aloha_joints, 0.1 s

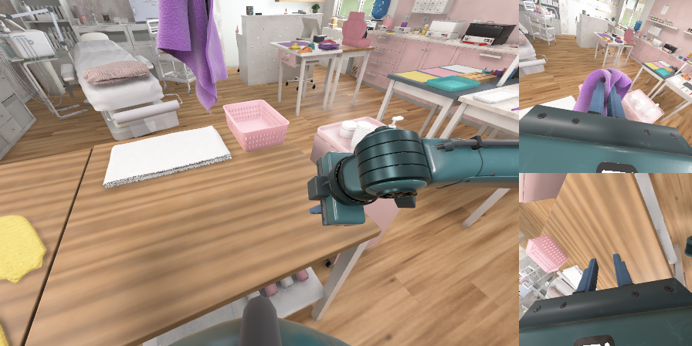R joints 94 47 -88 137 64 -84 0, 400 -113 967, 51 13 -85, -86 0 -52, 28. L joints 137 39 -97 96 71 -57 -122, 570 122 1357, 94 -22 -25, -23 -97 2, 8. Torso joints 343. Base. Head 0 40. Camera 114 0 1280, 77 0 -64, 0 -100 0
[2.396, 0.676, -1.699, 1.671, 1.239, -0.995, -2.122, 0.07, 1.646, 0.815, -1.542, 2.396, 1.124, -1.461, -0.001, 0.26, 0.343, 0.000, 0.000, 0.000, 0.002, 0.700]

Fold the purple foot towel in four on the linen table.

[2.382, 0.591, -1.668, 1.625, 1.271, -0.967, -2.135, 0.06, 1.646, 0.815, -1.541, 2.396, 1.124, -1.461, -0.002, 0.26, 0.343, 0.000, 0.000, 0.000, 0.001, 0.699]
